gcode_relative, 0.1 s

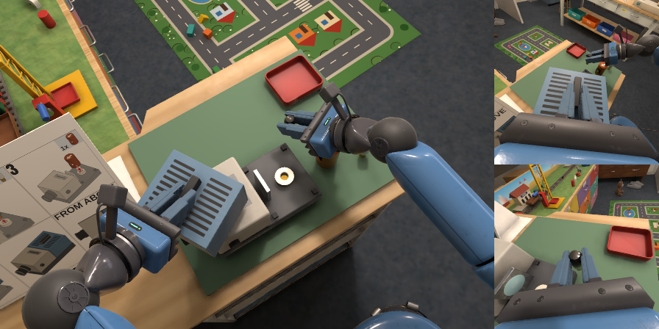R 666 -186 115, 81 26 -53, 31 -95 -1, 21. L 621 72 257, 30 -76 -57, -93 -37 0, 14. Camera 391 70 807, 35 -18 -92, -63 -78 -8

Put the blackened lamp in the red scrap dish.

T1 G91 G1 X14.7 Y-16.3 Z-2.1 A-0.1 B0.2 C-1.9 S15.9
T2 G91 G1 X0.0 Y0.0 Z0.0 A0.0 B0.0 C0.0 S0.0
